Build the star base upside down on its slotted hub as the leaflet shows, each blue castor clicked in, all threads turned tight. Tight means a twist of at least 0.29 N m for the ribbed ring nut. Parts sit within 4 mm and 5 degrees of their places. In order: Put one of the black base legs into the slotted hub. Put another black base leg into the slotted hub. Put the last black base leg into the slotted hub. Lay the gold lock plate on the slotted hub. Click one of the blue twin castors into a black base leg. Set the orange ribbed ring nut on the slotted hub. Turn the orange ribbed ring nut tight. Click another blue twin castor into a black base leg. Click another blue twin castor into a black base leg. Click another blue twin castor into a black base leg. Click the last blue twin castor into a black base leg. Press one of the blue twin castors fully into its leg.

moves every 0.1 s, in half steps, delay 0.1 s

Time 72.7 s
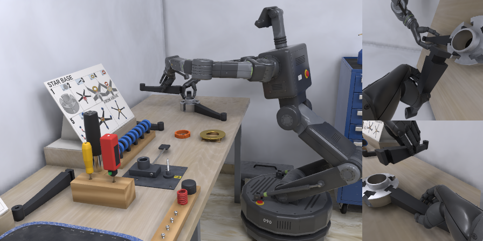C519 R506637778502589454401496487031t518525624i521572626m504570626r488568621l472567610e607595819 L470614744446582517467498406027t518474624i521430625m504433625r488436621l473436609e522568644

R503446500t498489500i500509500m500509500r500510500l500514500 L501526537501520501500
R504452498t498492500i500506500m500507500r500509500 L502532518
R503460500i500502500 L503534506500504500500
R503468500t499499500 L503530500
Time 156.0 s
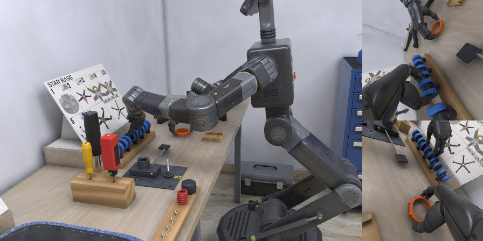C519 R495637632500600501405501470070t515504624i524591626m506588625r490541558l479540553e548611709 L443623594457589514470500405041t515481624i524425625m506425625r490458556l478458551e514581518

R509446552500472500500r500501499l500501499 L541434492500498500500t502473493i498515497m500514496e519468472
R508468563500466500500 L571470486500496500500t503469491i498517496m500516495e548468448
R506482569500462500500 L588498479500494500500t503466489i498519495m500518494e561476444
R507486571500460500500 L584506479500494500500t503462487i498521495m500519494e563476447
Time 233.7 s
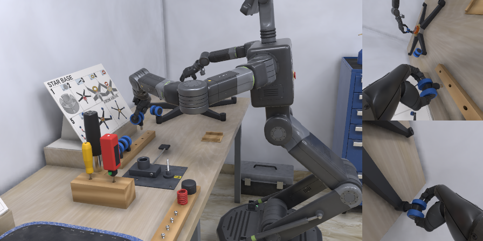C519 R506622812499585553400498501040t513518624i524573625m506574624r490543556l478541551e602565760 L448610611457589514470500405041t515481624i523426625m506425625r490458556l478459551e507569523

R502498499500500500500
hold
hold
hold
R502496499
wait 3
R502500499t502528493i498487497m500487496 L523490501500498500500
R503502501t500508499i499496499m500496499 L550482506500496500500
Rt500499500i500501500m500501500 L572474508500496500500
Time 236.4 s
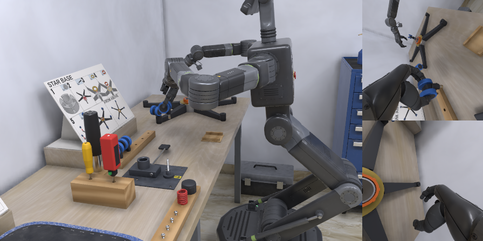C519 R486609761481586547407499464058t515510624i524583625m506583626r490541565l478539559e594562760 L479600615457589511477500403041t514481624i523426625m506425625r490457556l478459551e515563513

R467496405498480501500e454494490
R470496412497480499500
R476496422497484499500
R480498436500486500500
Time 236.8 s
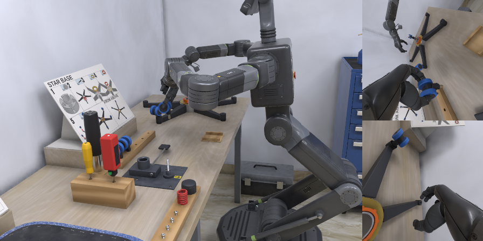C519 R478608741475587543413499450058t515510624i524583625m506583626r490540566l479539559e584562758 L479600615457589511477500403041t514481624i523426625m506425625r490457556l478459551e515563513

R482498448500488500500
R487496462500490500500 Lt505463488
R491496473498494501500
R497498486
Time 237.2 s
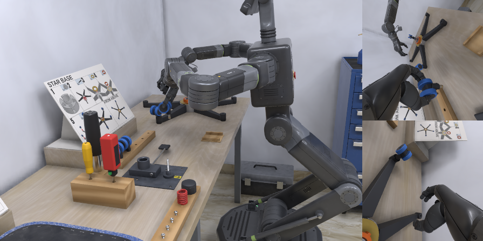C519 R474608730472587540418500443058t515510624i524583625m506583626r490540566l479539559e578562756 L479600615457589511477500403041t514481624i523426625m506425625r490457556l478459551e515563513

hold
hold
hold
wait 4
B499502500
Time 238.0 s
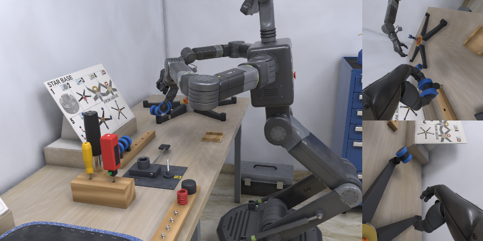C519 R473608728471587539419499442058t515510624i524583625m506583626r490540566l479539559e577563756 L479600615457589511477500403041t515481624i523426625m506426625r490457556l478459551e515563513

B498510500
B496520500
R501494493502500499500 L500498491500498500500 B493531500
B491540501
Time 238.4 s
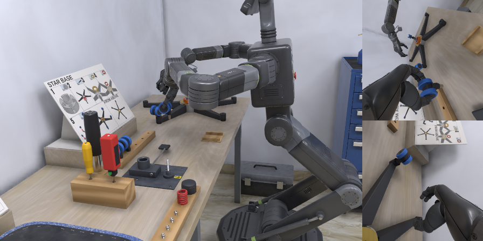C519 R473609725471587539419498442058t515510624i524583625m506583626r490540566l479539559e577563751 L479600612456589510477500403041t515481624i523426625m506426625r490457556l478459551e515563509

B489548501
B487554500
L503498501 B486559500
B486562501
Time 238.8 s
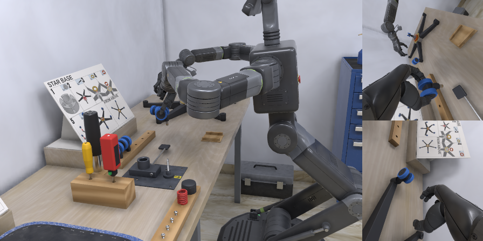C519 R471608703471587539419499442058t515510624i524583625m506583626r490540566l479539559e575562730 L477600589457590510478500403041t515481624i523426625m506426625r490457556l478459551e513563488

B486564501
B486563500
B487560500
B487556501
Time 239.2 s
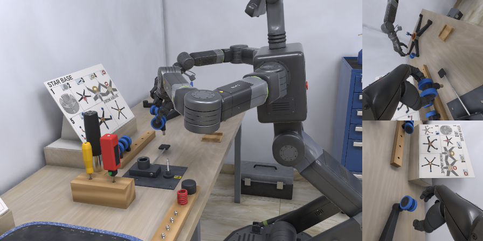C519 R469608674471587539419499442058t515510624i524583625m506583626r490540566l479539559e572562702 L475600561457590510478500402041t515481624i523426625m506426625r490457556l478459551e511563460

B488550501
B490543500
B493534500
B495524500
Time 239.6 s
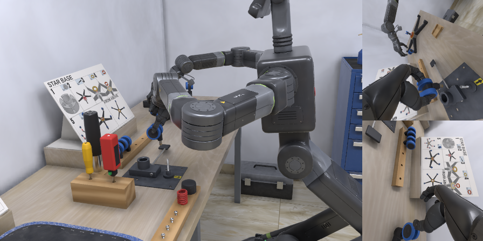C519 R467608651471587540419500441058t515510624i524583625m506583626r490540566l479539559e571562679 L474600537457590510478500402041t515481624i523426625m506426625r490457556l478459551e509563437

B497514500
hold
hold
hold
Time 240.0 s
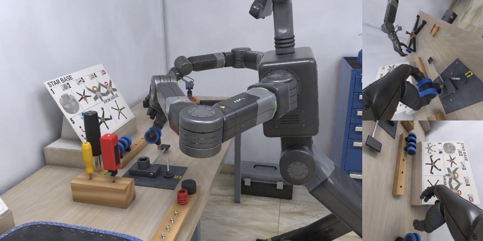C519 R466608644471587540419500441058t515510624i524583625m506583626r490540566l479539559e570563672 L473600530457590510478500402041t515481624i523426625m506426625r490457556l478459551e508563430

hold
hold
hold
hold
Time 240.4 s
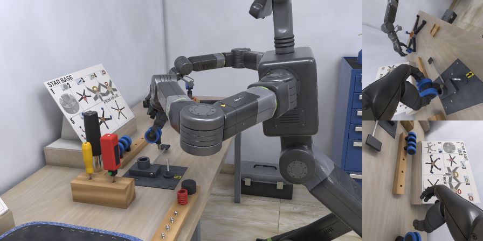C519 R466608645471587539419499441058t515510624i524583625m506583626r490540566l479539559e570562672 L473600531457590510478500402041t515481624i523426625m506426625r490457556l478459551e509563430

hold
R494498479500496500500t500502501i500499501m500499500
R484498452500490500500
R475498425500484500500t500502500
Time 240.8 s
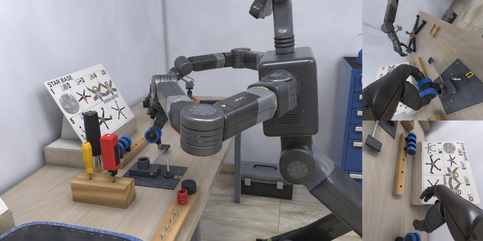C519 R466608643471587539420499441058t515510624i524583625m506583626r490540566l479539559e569563672 L473600531456590510478500402041t515481624i523426625m506426625r490457556l478459551e509563430

R470498410499480498500
R466498403499478498500
R465498397499478498500e434496459
R464498395498478501500e433496453
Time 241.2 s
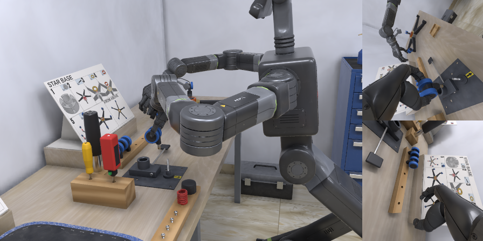C519 R458608625467588534428500430055t515512624i524582626m506582626r490540566l479539559e558563666 L473600531457590510478500402041t515481624i523426625m506426625r490457556l478459551e509563430

R463496393498476501500e433498449
R464498395499476498500
R462498396499478498500
R462496394498478501500
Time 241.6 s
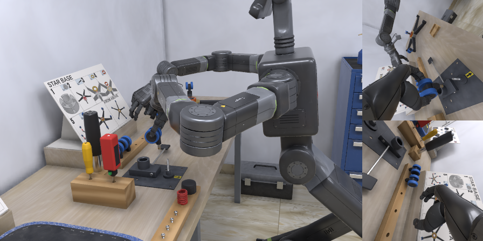C519 R450609603462588528441500419055t515512624i524582626m506582626r490540566l479539559e543563656 L473600531457590510478500402041t515481624i523426625m506426625r490457556l478459551e509563430

R464498395498476501500
R465498397500476500500e447502422
R466498403500478500500e453502421 Lt502463488i499520495
R468500411498480501500e458506423
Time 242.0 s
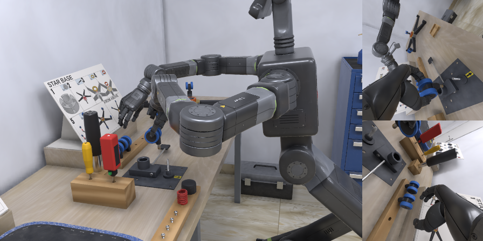C519 R440609580459589521456500410055t515512624i524582626m506582626r490540566l479539559e530564641 L473600531457590510478500402041t515481624i523426625m506426625r490457556l478459551e509563430

R473506422497482499500
R479510437500486500500
R485518454500490500500
R494524474 Lt504462488
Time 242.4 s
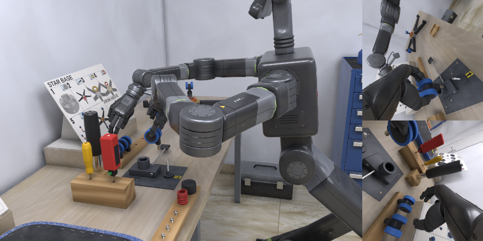C519 R434610563458589515468500405055t515512624i524582626m506582626r490540566l479539559e522566625 L473600530457590510478500402041t514482624i525426625m507425625r490457556l478459551e509563430

R498522492498498501500
R501512502
hold
R503498501
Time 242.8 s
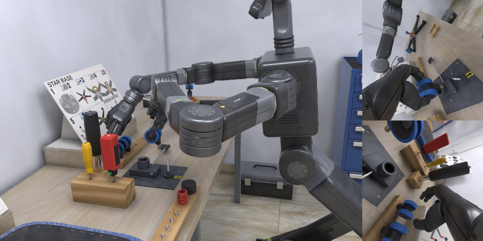C519 R432615560457589513470500405055t515512624i524582626m506582626r490540566l479539559e521569621 L473600531457590510478500402041t514482624i525426625m507425625r490457556l478459551e509563430

hold
Lt505462487
hold
hold
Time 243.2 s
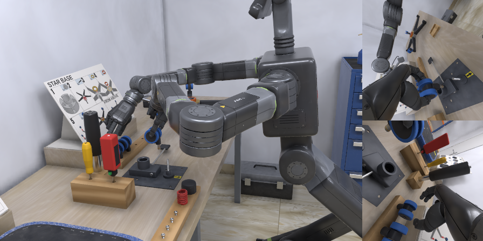C519 R432615559457589513470500405055t515512624i524582626m506582626r490540566l479539559e521569621 L473600531457590510478500402041t514482624i525426625m507426625r490457556l478459551e509563430

hold
hold
R504496503
hold
hold
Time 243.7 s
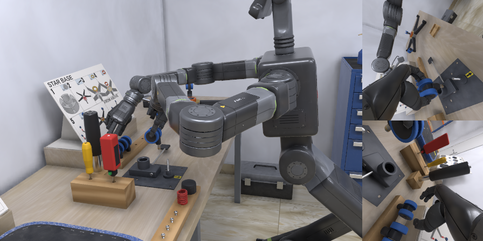C519 R432615560457589513470500405055t515512624i524582626m506582626r490540566l479539559e521569622 L473600531457590510478500402041t515482624i525426625m507426625r490457556l478459551e509563430

hold
R504516503
R503534505
R503542505
R502536504501500502500 Lt506462487i497520495
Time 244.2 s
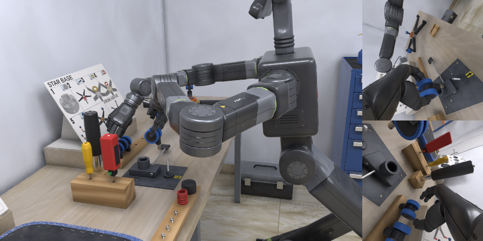C519 R432619560457589513470500405055t515512624i524582626m506582626r490540566l479539559e521571622 L473600530457590510478500402041t515482624i525426625m507426625r490457556l478459551e509563430

R503526501
R503518501
hold
R503500501
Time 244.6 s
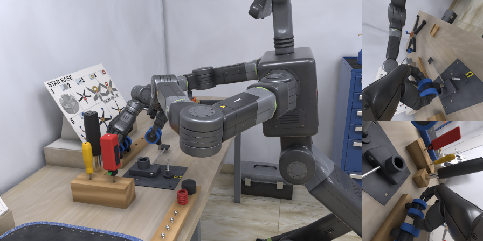C519 R432625560457589514470500405055t515512624i524582626m506582626r490540566l479539559e522575621 L473600531457590510478500402041t517482624i524426625m507426625r490457556l478459551e509563430

hold
Lt502461487
Rt500503500i500497499m500497499
Rt500505500i500495499m500495499
Ri500495500m500495500
Rt500504500i500495500m500496500
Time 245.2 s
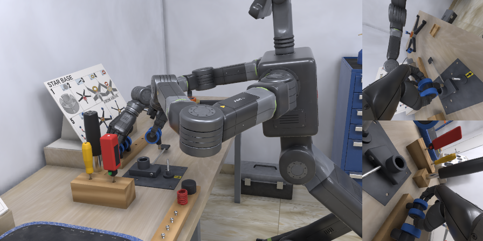C519 R432625560457589514470500405050t515514624i524579625m506580625r490540566l479539559e522575621 L473600531457590510478500402041t517482624i524426625m507426625r490457556l478459551e509563430

Rt500504500i500496500m500496500
Rt500499500i499500500m500495500 Lt501462487
Rt499500500i499500500m501500500
Rt501515498i499493499m500495499r500500499l500500499
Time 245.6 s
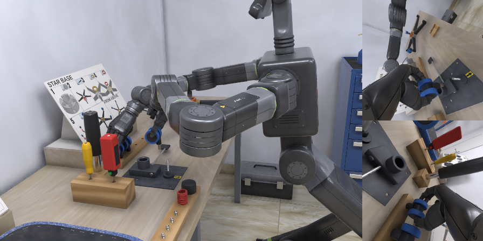C519 R432625560457589514470500405045t515516624i524576625m506576625r490540566l479539559e522575621 L473600531457590510478500402041t517482624i524426625m507426625r490457556l478459551e509563430

Rt502530493i499485497m500489496r500500497l500500497
Rt504538488i499481496m499482494
Ri498481495r500500497
Rt504537488i498479495m499480494r500500497l501501498
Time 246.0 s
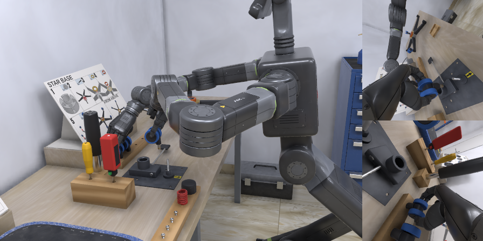C519 R432625560457589514470500405041t515519624i524575625m506575625r490540564l479539557e522575621 L473600531457590510478500402041t516482624i524426625m507426625r490457556l478459551e509563430

Rl501501498
Rt503537487m500481494r500500497l501501498
Rr500500497l500500498
R503494501
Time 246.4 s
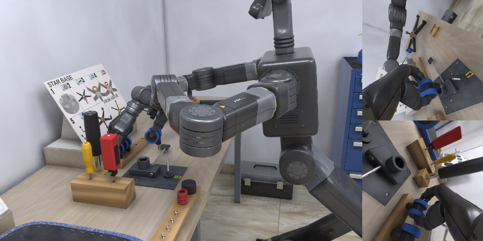C519 R432625560457589514470500405041t515519624i524575625m506574625r490540560l479540554e522575621 L473600531457590510478500402041t516482624i524426625m507426625r490457556l478459551e509563430

R503474501r500501497l500500498e497480499
R504446503
R509422509500502500500
R522414516500504500500r500501499l500501499
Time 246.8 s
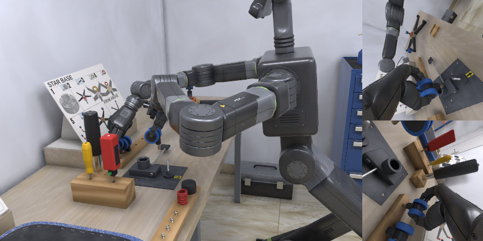C519 R432618561457589514470500405041t515519624i524575625m506575625r490541557l479540552e522571622 L473600530457590510478500402041t516482624i524426625m507426625r490457556l478459551e509563430

R542426539500514500500
R567448560500522500500
R579472576500528500500t504538487r499501499e546466595
R580486578500530500500e551472586
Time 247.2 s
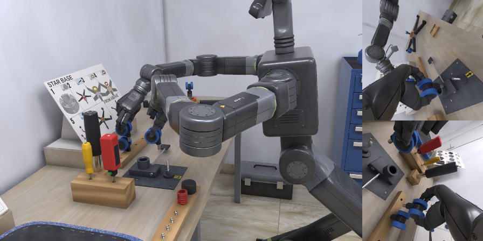C519 R443605570458589519459500409041t515519624i524575625m506575625r490542557l478541551e526563634 L473600531457590510478500402041t516482624i524426625m507426625r490457556l478459551e509563430

R581494580500532500500
R581496580502534499500
R579500581502534499500
R579500581502534499500
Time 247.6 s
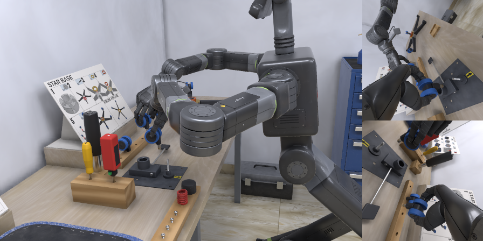C519 R460604586463589529439500421041t516519624i524575625m506575625r490542556l478541551e539559652 L473600531457590510478500402041t516482624i524426625m507426625r490457556l478459551e509563430

R579500581501534497500
R579500581502534499500e567496551
R580500583500536500500e572496549
R580500583500536500500e575498545
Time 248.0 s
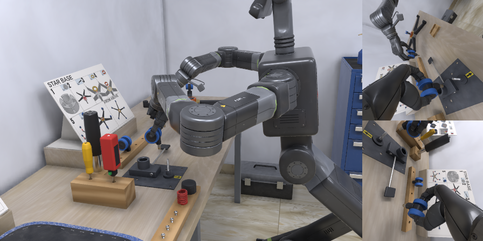C519 R477604603471588537421500438041t516519624i524575625m506575625r490542556l478541551e553559663 L473600531457590510478500402041t516482624i524426625m507426625r490457556l478459551e509563430

R578500582502534499500
R578500582502534499500
R577500580502534499500
R579500581501534497500
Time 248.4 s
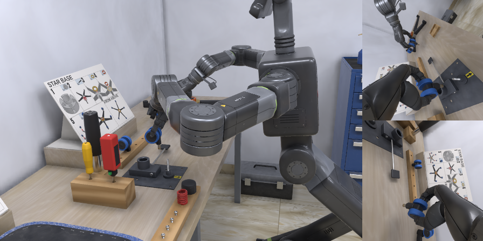C519 R494604620480588543408499460041t516519624i524575625m506575625r490542556l478541551e570559672 L473600531457590510478500402041t516482624i524426625m507426625r490457556l478459551e509563430

R578498582501534497500
R578498582502534499500
R576498583502534499500
R573500586502534499500
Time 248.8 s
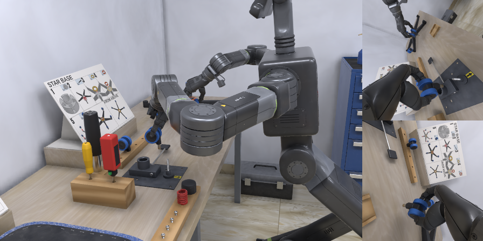C519 R511604637492588546401500483041t516519624i524575625m506575625r490542556l478541551e590560677 L473600531457590510478500402041t516482624i524426625m507426625r490457556l478459551e509563430

R568500589502534499500
R561498593502534499500
R554496598502534499500
R549498601502534499500
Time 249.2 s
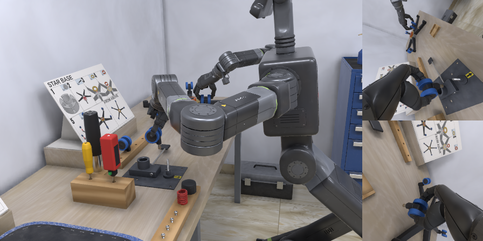C519 R526604656504588548400500508041t516519624i524575625m506575625r490542556l478541551e611560676 L473600531457590510478500402041t516482624i524426625m507426625r490457556l478459551e509563430

R546498602502534499500
R544498603502534499500e555502485
R543498602502534499500e547504487
R544498603502534499500e538506487
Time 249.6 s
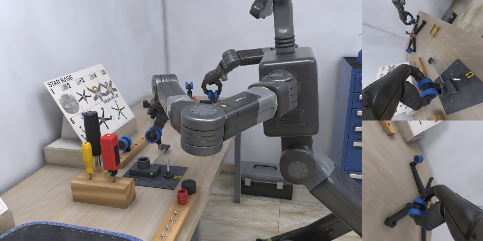C519 R537604678516588546405500533041t516519624i524575625m506575625r490542556l478541551e626560673 L473600531456589510478500402041t516482624i524426625m507426625r490457556l478459551e509563430

R544496603502534499500
R546498602502534499500 Lt501462487i498519495m499517495
R544498603502534499500
R543496602502534499500
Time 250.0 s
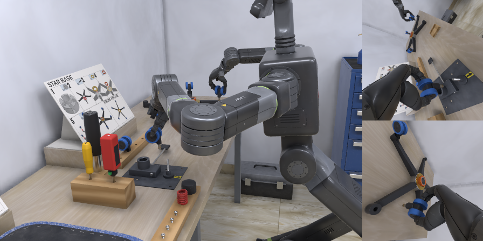C519 R547604699527587540417501555041t516519624i524575625m506575625r490542556l478541551e633561670 L473600531456589510478500402041t515482624i524426625m506426626r490457556l478459551e509563430

R543496602502534499500
R546496602502532499500 Lm499519494
R544498603502532499500e489504505
R544498603502534499500e479504508
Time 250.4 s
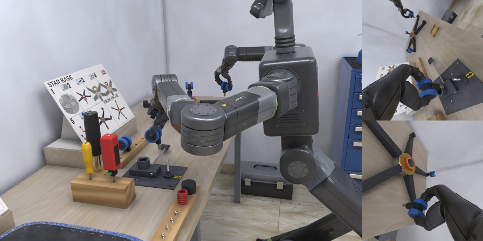C519 R558604721537587533432501574041t516519624i524575625m506575625r490542556l478541551e634560669 L473600531456589510478500402041t513482624i524426625m506426626r490457556l478459551e509563430

R544496603503534501500e474504511 Lt505462487
R544496603504534500500
R543496602504532498500
R538496597502528499500
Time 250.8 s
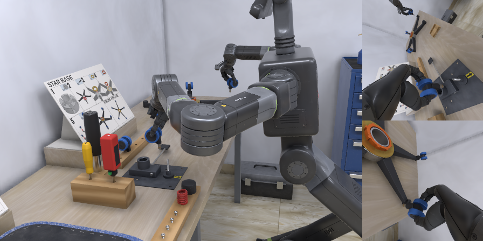C519 R568605743544587523453501588041t516519624i524575625m507575625r490542556l478541551e629561672 L473600531456589510478500402041t514482624i524426625m506426626r490457556l478459551e509563430

R532502589502524499500
R524512573502518499500
R513528543502510499500
R504540516
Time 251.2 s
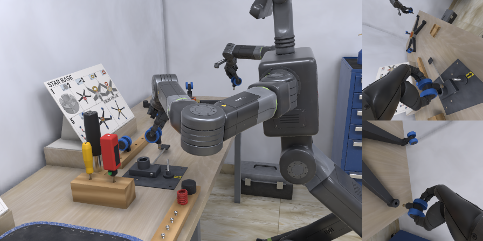C519 R576607760548587515468501595041t516519624i524575625m507575625r490542556l478541551e618561675 L473600531456589510478500402041t514482624i524426625m506426626r490457556l478459551e509563430

R499538503503500501500
R499528498
R498514496
hold
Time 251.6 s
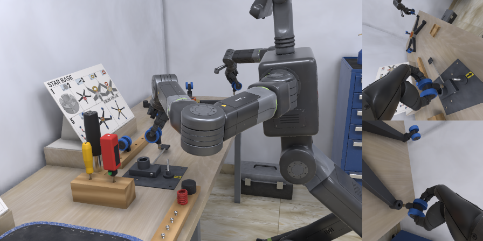C519 R576615761548587515469500595041t516519624i524575625m507575625r490542556l478541551e616561675 L473600531456589510478500402041t514482624i524426625m506426626r490457556l478459551e509563430

R501498497
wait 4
Lt505462487m499519493
R497496495
hold
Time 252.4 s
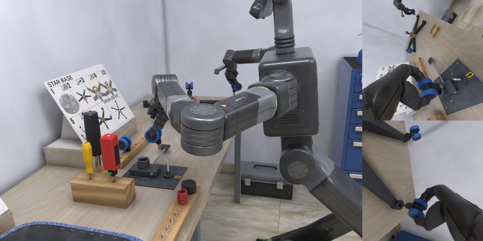C519 R576615761548587515469500595041t516519624i524575625m507575625r490542556l478541551e616561675 L473600531456589510478500402041t514482624i524426625m506426626r490457556l478459551e509563430

hold
hold
R499498498
R499504498498500496500
R500508500
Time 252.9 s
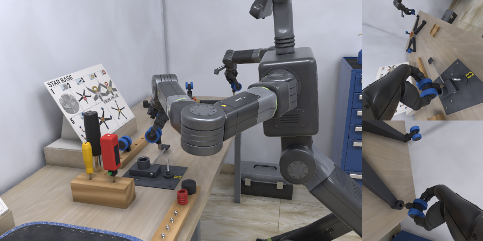C519 R576615761548587515469500595041t516519624i524575625m507575625r490542556l478541551e616561675 L473600531456589510478500402041t515482624i524426625m505426625r490457556l478459551e509563430

R498508501
R497508499
R498508496
R501508497
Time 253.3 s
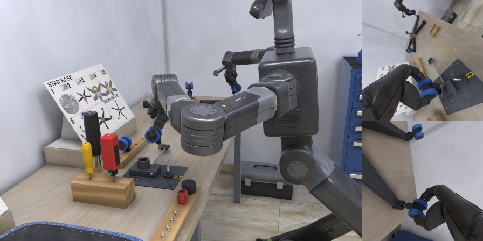C519 R575617761549586514469502595041t516519624i524575625m507575625r490542556l478541551e614562676 L473600531456589510478500402041t515482624i524426625m505426625r490457556l478459551e509563430

R501508497
R501508497
R499508498
R499508498
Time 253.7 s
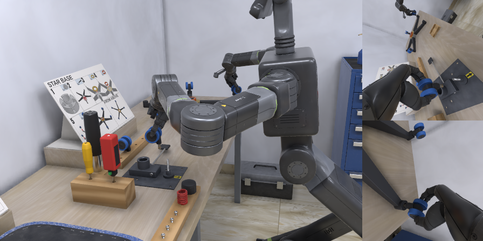C519 R575620761549586515469502595041t516519624i524575625m506575625r490542556l478541551e614562676 L473600531456589510478500402041t515482624i524426625m505426625r490457556l478459551e509563430

R501508497
R501508497
R501508497
R499508498
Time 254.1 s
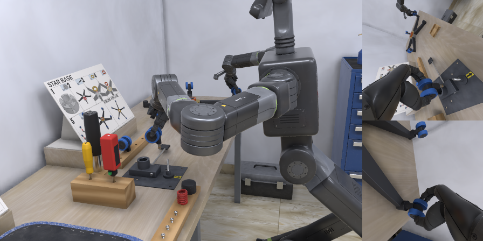C519 R575622761549586515469502595041t516519624i524575625m506575625r490542556l478541551e614562676 L473600531456589510478500402041t515482624i524426625m505426625r490457556l478459551e509563430

R499512498
R499516498499500498500
R502520499
R502524499
